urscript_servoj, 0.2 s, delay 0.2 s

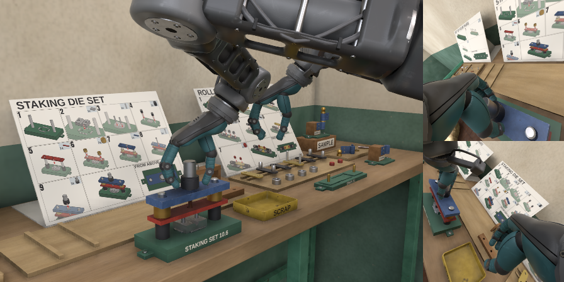R joints 78 23 -72 99 -120 73 -146, 549 42 184, 0 0 -100, 78 62 -1, 28, tips 15 25 124, 21 68 125, 4 68 126, -12 69 122. L joints 114 50 -123 115 67 -92 126, 515 294 125, 0 0 -100, -47 -88 0, 45, tips 15 -17 124, 21 -77 125, 4 -77 125, -12 -77 122. Torso joints 330. Base. Camera -165 759 354, 78 -60 -18, -61 -80 0
servoj([1.3626, 0.4085, -1.2638, 1.7213, -2.0875, 1.2821, -2.5410]) # right
rq_move(181) # right
set_thumb([0.015, 0.025, 0.124]) # right
set_index([0.021, 0.068, 0.125]) # right
set_middle([0.004, 0.068, 0.126]) # right
set_ring([-0.012, 0.069, 0.122]) # right
servoj([1.9894, 0.8718, -2.1515, 2.0080, 1.1717, -1.5990, 2.1967]) # left
rq_move(136) # left
set_thumb([0.015, -0.017, 0.124]) # left
set_index([0.021, -0.077, 0.125]) # left
set_middle([0.004, -0.077, 0.125]) # left
set_ring([-0.012, -0.077, 0.122]) # left
set_torso([0.330])
set_base([0.000, 0.000, 0.0000])

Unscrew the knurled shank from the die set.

servoj([1.3643, 0.4080, -1.2631, 1.7204, -2.0867, 1.2835, -2.5419]) # right
set_thumb([0.015, 0.025, 0.125]) # right
set_middle([0.004, 0.069, 0.126]) # right
servoj([2.0129, 1.2138, -2.1567, 2.1646, 0.9720, -1.0802, 1.2750]) # left
